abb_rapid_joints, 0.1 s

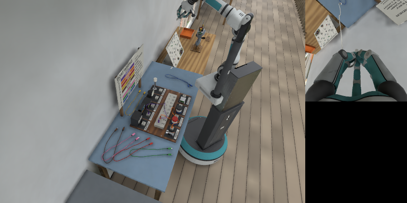R joints -22 -4 78 2 77 -14, 536 199 1484, 43 21 -88, 70 53 47, 0, tips 0 -7 145, 7 -2 144, 5 6 144, -2 9 144, -7 -4 145. Torso joints 734. Base. Camera -698 1191 2196, 55 -35 -76, -49 -87 4
MoveAbsJ [-21.6,-3.7,77.6,1.9,77.4,-14.2], vmax, fine, tool0;
g_MoveTo 0.0;
Set_thumb [0.0,-7.3,144.5];
Set_index [6.8,-2.4,143.8];
Set_middle [5.4,5.9,144.1];
Set_ring [-2.1,8.5,144.0];
Set_little [-7.5,-3.6,145.0];
Set_torso [734.1];
Set_base [0.0,0.0,0.0];

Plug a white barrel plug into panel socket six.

g_MoveTo 18.6;
Set_thumb [0.0,12.4,129.8];
Set_index [-19.1,6.4,120.8];
Set_middle [-11.8,-16.1,121.2];
Set_ring [11.5,-15.7,121.1];
Set_little [20.3,7.1,120.9];
